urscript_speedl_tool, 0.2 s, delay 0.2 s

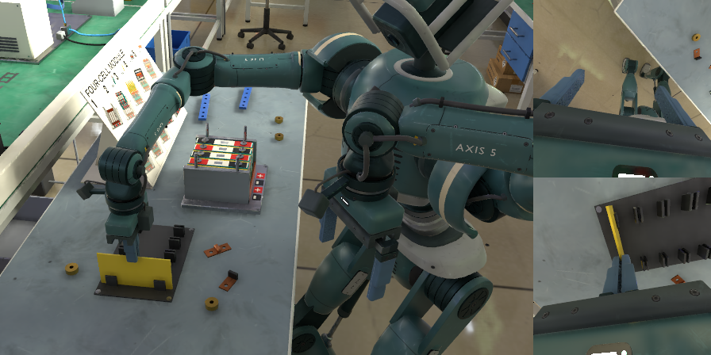R -234 732 783, 0 100 0, 9 0 100, 2. L 132 494 529, 0 100 0, -43 0 90, 110. Base. Camera 824, 2 57 82, 100 -4 0

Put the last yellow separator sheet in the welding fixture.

speedl(in_tool([-0.002, 0.002, -0.227, 0.00, 0.00, 0.00]), a=5) # right
rq_move(255) # right
speedl(in_tool([0.000, 0.000, 0.000, 0.00, 0.00, 0.00]), a=5) # left
rq_move(0) # left
set_base([0.000, 0.000, 0.00])
